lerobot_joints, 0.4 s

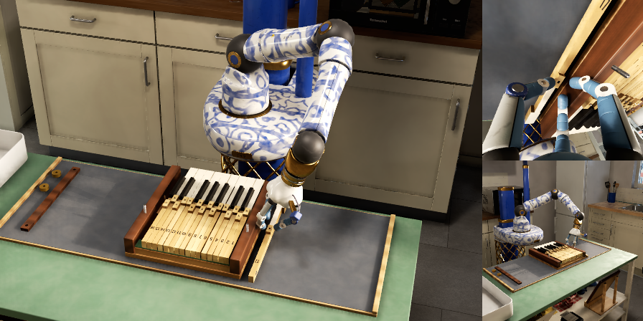R joints -68 61 -56 92 34 60 96, 494 185 59, 0 -34 -94, -1 -94 34, 27, tips 0 -22 146, 18 11 147, -18 11 146. Torso joints 519. Base. Camera 1909 507 1197, -80 -23 -55, -27 96 1
{"j1.pos": -67.7, "j2.pos": 61.5, "j3.pos": -56.0, "j4.pos": 91.8, "j5.pos": 34.5, "j6.pos": 59.6, "j7.pos": 96.2, "grip.pos": 19, "thumb_x.pos": 0.0, "thumb_y.pos": -22.1, "thumb_z.pos": 146.3, "index_x.pos": 18.4, "index_y.pos": 10.6, "index_z.pos": 146.5, "middle_x.pos": -18.4, "middle_y.pos": 10.7, "middle_z.pos": 146.3, "t1.pos": 518.8, "forward.pos": 0.0, "left.pos": 0.0, "turn_left.pos": 0.0}

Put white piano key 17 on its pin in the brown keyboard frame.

{"j1.pos": -67.1, "j2.pos": 62.4, "j3.pos": -55.3, "j4.pos": 91.7, "j5.pos": 35.0, "j6.pos": 58.6, "j7.pos": 96.1, "grip.pos": 19, "thumb_x.pos": 0.0, "thumb_y.pos": -22.6, "thumb_z.pos": 146.5, "index_x.pos": 19.2, "index_y.pos": 10.4, "index_z.pos": 146.2, "middle_x.pos": -18.7, "middle_y.pos": 10.8, "middle_z.pos": 146.4, "t1.pos": 518.8, "forward.pos": 0.0, "left.pos": 0.0, "turn_left.pos": 0.0}
